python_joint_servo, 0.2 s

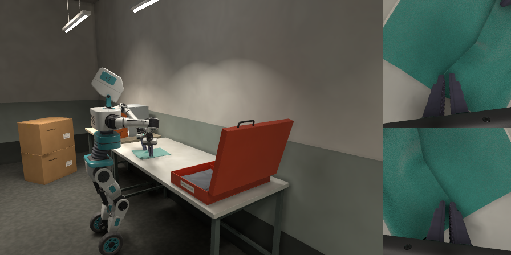R joints 91 41 -113 118 -108 57 30, 409 -106 821, 15 20 -97, 79 -62 0, 9. L joints 101 34 -125 112 -99 47 27, 432 103 821, 14 -20 -97, -80 -60 1, 10. Torso joints 357. Base. Camera -467 -2170 1512, 53 83 -19, 84 -54 1
right.servo_j([1.590, 0.708, -1.975, 2.058, -1.881, 0.995, 0.532])
right.gripper.move(0.009)
left.servo_j([1.766, 0.598, -2.180, 1.961, -1.725, 0.820, 0.468])
left.gripper.move(0.010)
torso.move(0.357)
base.move(0.000, 0.000, 0.000)

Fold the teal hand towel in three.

right.servo_j([1.590, 0.724, -1.983, 2.055, -1.880, 0.994, 0.514])
left.servo_j([1.767, 0.614, -2.189, 1.958, -1.722, 0.821, 0.448])
